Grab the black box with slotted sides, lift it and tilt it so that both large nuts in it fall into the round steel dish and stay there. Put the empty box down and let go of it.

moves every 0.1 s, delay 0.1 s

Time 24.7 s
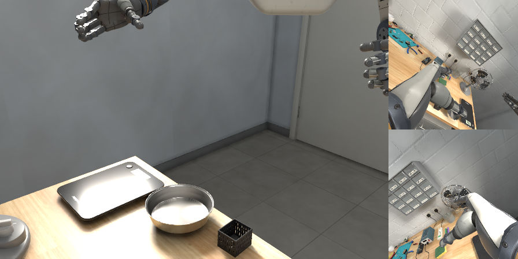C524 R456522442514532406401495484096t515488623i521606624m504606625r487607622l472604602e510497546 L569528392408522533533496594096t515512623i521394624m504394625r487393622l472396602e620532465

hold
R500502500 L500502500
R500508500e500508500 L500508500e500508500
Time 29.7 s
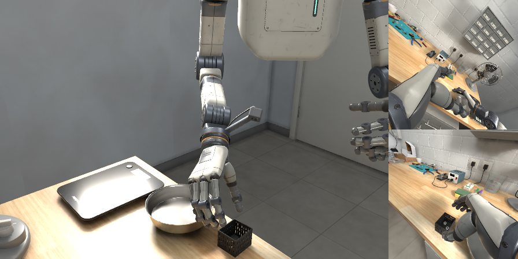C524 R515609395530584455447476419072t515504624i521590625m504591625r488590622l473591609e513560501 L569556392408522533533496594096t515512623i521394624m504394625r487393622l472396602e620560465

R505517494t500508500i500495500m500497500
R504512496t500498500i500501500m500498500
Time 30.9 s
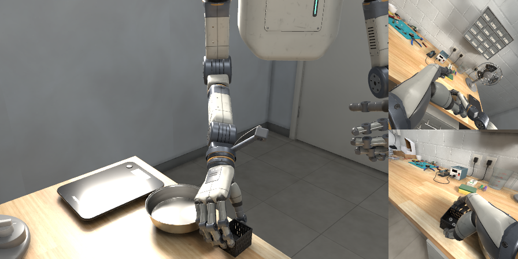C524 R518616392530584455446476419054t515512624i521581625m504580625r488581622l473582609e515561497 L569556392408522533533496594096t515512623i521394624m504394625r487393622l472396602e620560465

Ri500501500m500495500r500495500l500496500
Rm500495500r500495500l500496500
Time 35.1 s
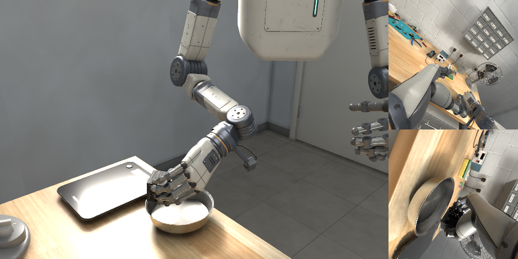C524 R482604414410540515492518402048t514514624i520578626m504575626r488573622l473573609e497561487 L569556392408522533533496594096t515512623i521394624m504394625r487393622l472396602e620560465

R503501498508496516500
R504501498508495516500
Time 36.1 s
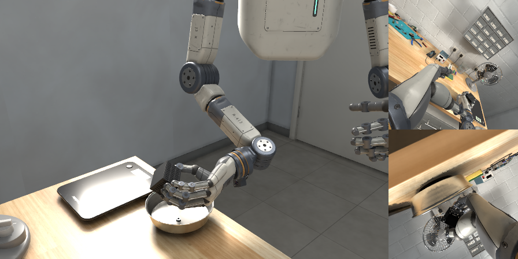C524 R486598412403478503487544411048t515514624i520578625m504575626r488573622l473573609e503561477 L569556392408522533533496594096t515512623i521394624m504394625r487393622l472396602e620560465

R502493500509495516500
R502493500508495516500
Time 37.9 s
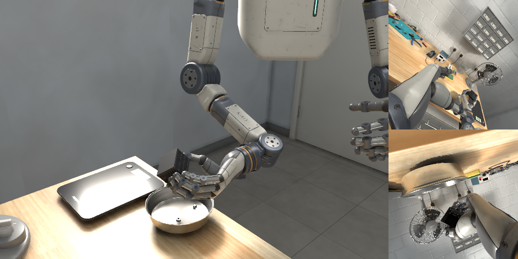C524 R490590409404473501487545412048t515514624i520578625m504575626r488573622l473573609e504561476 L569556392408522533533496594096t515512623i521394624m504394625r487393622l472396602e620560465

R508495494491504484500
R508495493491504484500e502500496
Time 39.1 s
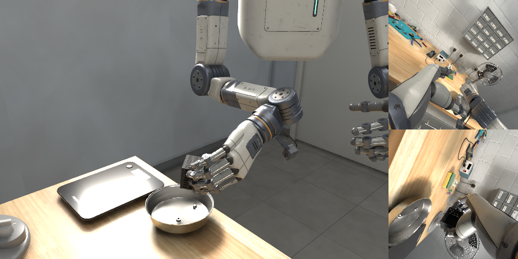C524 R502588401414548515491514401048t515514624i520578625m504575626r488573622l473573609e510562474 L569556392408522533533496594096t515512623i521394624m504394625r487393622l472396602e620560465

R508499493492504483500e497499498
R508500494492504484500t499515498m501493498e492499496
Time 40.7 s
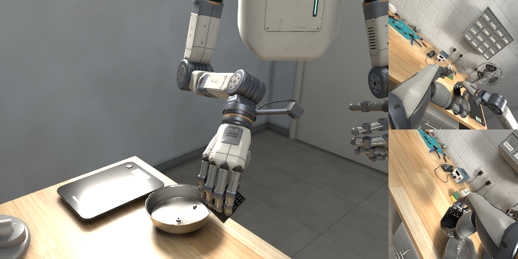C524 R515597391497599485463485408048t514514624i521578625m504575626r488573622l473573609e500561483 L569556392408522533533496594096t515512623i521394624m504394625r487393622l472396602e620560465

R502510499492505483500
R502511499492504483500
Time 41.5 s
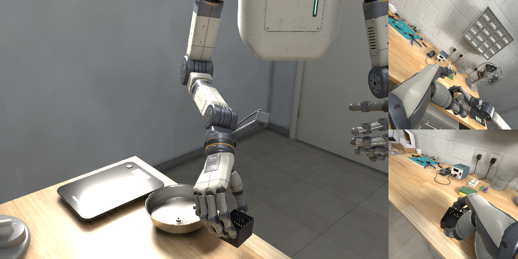C524 R518610388535586463445486417048t515514625i521578625m505575626r488573622l473573609e501561493 L569556392408522533533496594096t515512623i521394624m504394625r487393622l472396602e620560465

R500518500499500499500e497500495
R500512500
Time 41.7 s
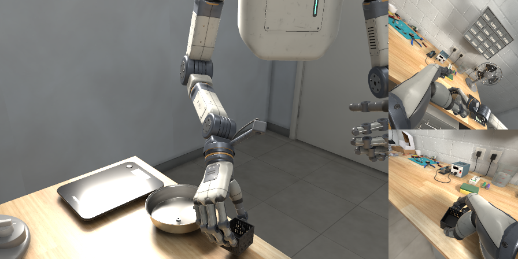C524 R518614388536585462445486417048t515514625i521578625m505575626r488573622l473573609e500561492 L569556392408522533533496594096t515512623i521394624m504394625r487393622l472396602e620560465

R500507500
hold
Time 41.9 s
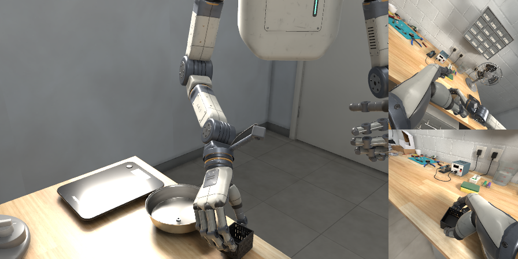C524 R518616388536585462445486417048t515514625i521578625m505575625r488573622l473573609e501561491 L569556392408522533533496594096t515512623i521394624m504394625r487393622l472396602e620559465

R500502500501500500500
hold
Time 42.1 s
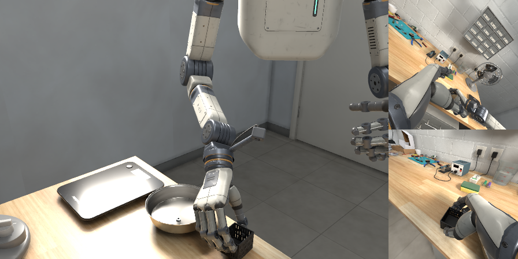C524 R518616388536585462445486417048t516514625i521578625m505575625r488572622l473573609e500561491 L569556392408522533533496594096t515512623i521394624m504394625r487393622l472396602e620559465

hold
Rt499511499i500496500m500495499
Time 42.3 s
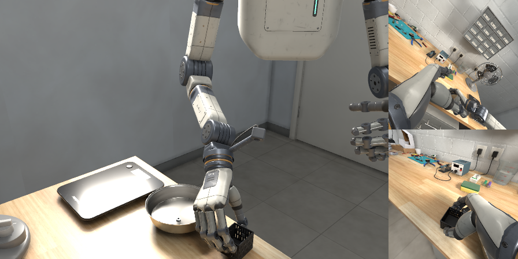C524 R518616388536585462445487417048t516514625i521578625m505575625r488572622l473573609e500561491 L569556392408522533533496594096t515512623i521394624m504394625r487393622l472396602e620559465

Rt500504500i500499500m500498500r500499500
Rt500499500i500501500m500501500r500501500l500501500
Rt500497500i500503500m500503500r500504500l500504500
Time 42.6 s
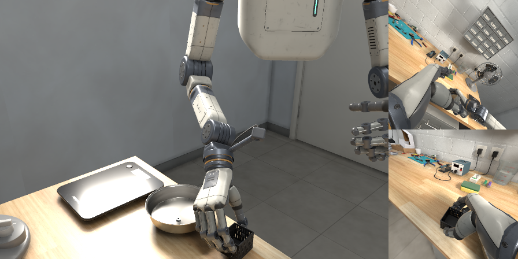C524 R518616388536585462445487417049t516513625i521579625m504575626r488573622l473573609e500561491 L569556392408522533533496594096t515512623i521394624m504394625r487393622l472396602e620560465

Rt500495500i500505500m500505500r500506500l500506500
Rt499489499i500511500m500515499r500514500l500516499
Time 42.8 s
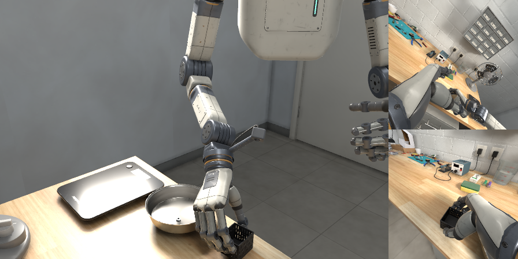C524 R518617388536585462445487417053t516511625i521580625m504577626r488575622l473576609e500561491 L569556392408522533533496594096t515512623i521394624m504394625r487393622l472396602e620560465

Rt499493500i500508500m500512500r500514500l500514499
Rm500507500
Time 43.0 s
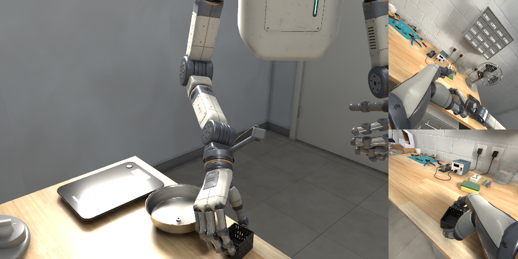C524 R518617388536585462445487417067t516505625i521587626m504586626r487583622l472586609e501561491 L569556392408522533533496594096t515512623i521394624m504394625r487393622l472396602e620560465

R500498500t500496500i500505500m500506500r500509500l500507498
R498491502t500494500i500507500m500507500r500508500l500507498
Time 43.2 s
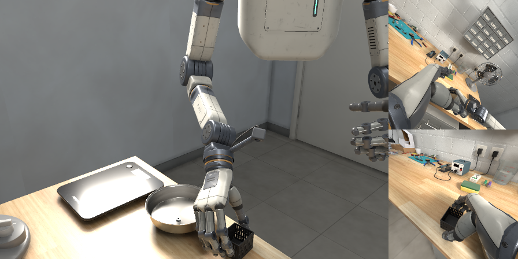C524 R518616388536585462445487417072t515503625i521589626m504590626r487590622l472591608e500561491 L569556392408522533533496594096t515512623i521394624m504394625r487393622l472396602e620560465

R496482504
R493471507
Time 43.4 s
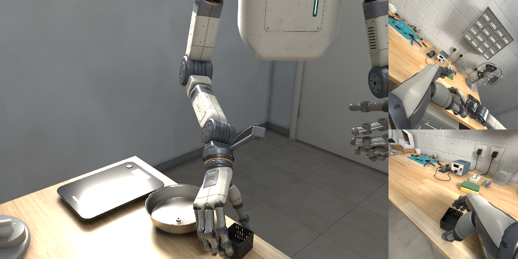C524 R517614389536585462445486417081t515499625i521595626m504595626r487596622l472596607e499560493 L569556392408522533533496594096t515512623i521394624m504394625r487393622l472396602e620560465

R490462509
R488456510
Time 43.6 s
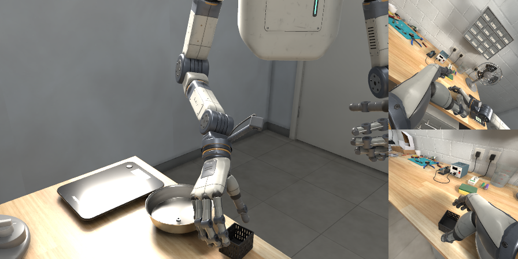C524 R516607391536585462445486417084t515497625i521596626m504596626r487597622l473596607e494559495 L569556392408522533533496594096t515512623i521394624m504394625r487393622l472396602e620560465

R487453511
R489460510
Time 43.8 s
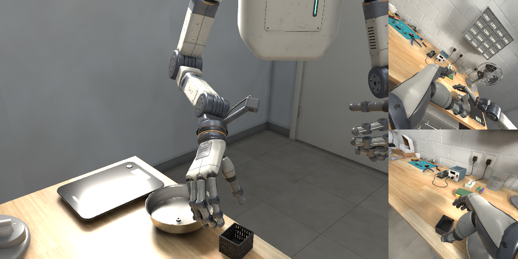C524 R513596393536585462445486417084t515497625i521596626m504596626r487597622l473596607e489557498 L569556392408522533533496594096t515512623i521394624m504394625r487393622l472396602e620560465

R492470507e482492503
R496484503
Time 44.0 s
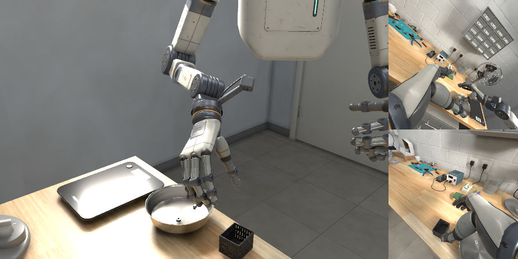C524 R511588395536585462445486417084t515497625i521596626m504596626r487597622l473596607e486555499 L569556392408522533533496594096t515512623i521394624m504394625r487393622l472396602e620560465

R499495501
hold
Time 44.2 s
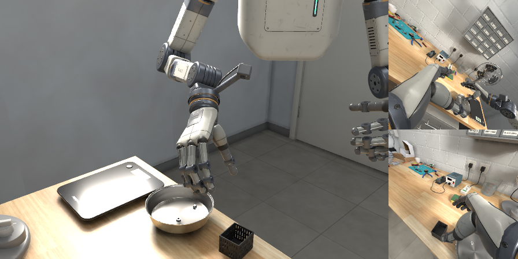C524 R510585396536585462445486417084t515497625i521596626m504596626r487597622l473596607e485555499 L569556392408522533533496594096t515512623i521394624m504394625r487393622l472396602e620560465

hold
hold
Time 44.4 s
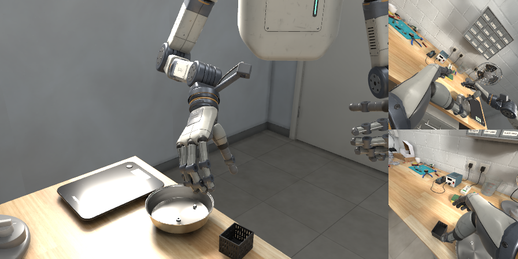C524 R510585396536585462445486417084t515497625i521596626m504596626r487597622l473596607e485555499 L569556392408522533533496594096t515512623i521394624m504394625r487393622l472396602e620560465

hold
hold
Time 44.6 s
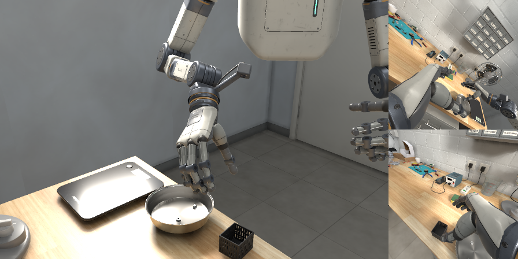C524 R510585396536585462445486417084t515497625i521596626m504596626r487597622l473596607e485555499 L569556392408522533533496594096t515512623i521394624m504394625r487393622l472396602e620560465

hold
hold
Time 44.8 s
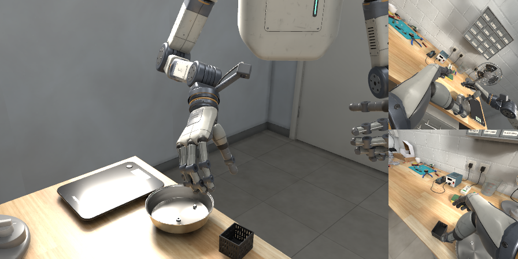C524 R510585395536585462445486417084t515497625i521596626m504596626r487597622l473596607e485555499 L569556392408522533533496594096t515512623i521394624m504394625r487393622l472396602e620560465

hold
hold
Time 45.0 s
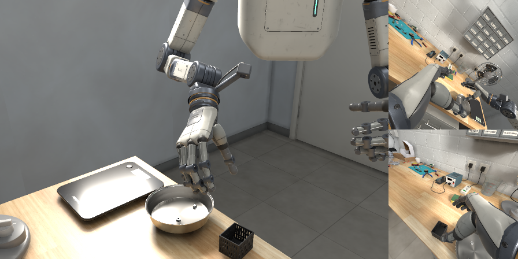C524 R510585395536585462445486417084t515497625i521596626m504596626r487597622l473596607e485555499 L569556392408522533533496594096t515512623i521394624m504394625r487393622l472396602e620560465

done
